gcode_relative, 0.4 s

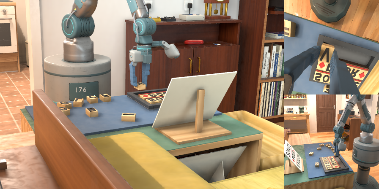R 425 211 76, 0 0 -100, -13 99 0, 33. Base. Camera 2029 -358 515, -91 32 -28, 33 94 2

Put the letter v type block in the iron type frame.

G91 G1 X-0.1 Y-0.2 Z-5.8 A0.0 B0.0 C0.0 S22.9
